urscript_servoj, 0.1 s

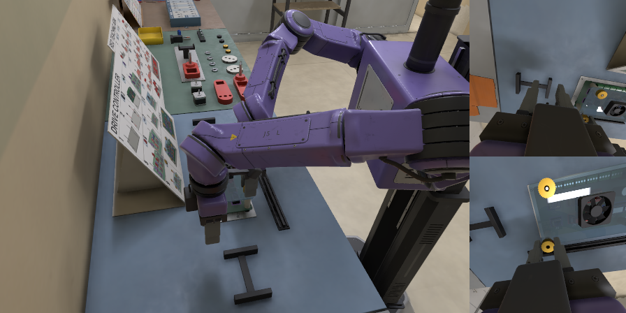R joints 111 -12 71 71 -35 -91 89, 438 152 89, 0 0 -100, 24 -97 0, 25. L joints 147 38 21 97 -25 -79 58, 520 320 132, 0 0 -100, 24 -97 0, 36. Torso joints 657. Base. Camera 478 766 696, 0 -77 -64, -100 -2 3
servoj([1.9422, -0.2070, 1.2363, 1.2358, -0.6036, -1.5856, 1.5464]) # right
rq_move(187) # right
servoj([2.5731, 0.6691, 0.3584, 1.6852, -0.4407, -1.3767, 1.0127]) # left
rq_move(157) # left
set_torso([0.657])
set_base([0.000, 0.000, 0.0000])

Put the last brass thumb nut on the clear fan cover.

servoj([1.9283, -0.2106, 1.2225, 1.2390, -0.6219, -1.5620, 1.5398]) # right
rq_move(255) # right
set_base([0.000, 0.000, 0.0001])
